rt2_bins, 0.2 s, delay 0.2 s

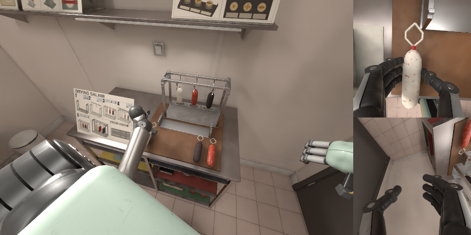R 526 -233 1197, 49 -1 -87, 1 100 -1, 45, tips 0 -32 145, 23 31 146, 0 31 147, -23 31 146. L 457 467 914, 22 6 -97, 28 -96 0, 35, tips 0 26 144, 23 -26 146, 0 -27 146, -23 -26 147. Base. Camera 122 44 1587, 58 37 -72, 54 -84 0

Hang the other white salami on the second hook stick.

0 128 128 128 128 128 128 162 128 128 128 128 128 128 128 128 128 128 128 128 144 127 148 154 104 131 213 128 128 128 128 128 128 128 128 128 128 128 128 128 128 128
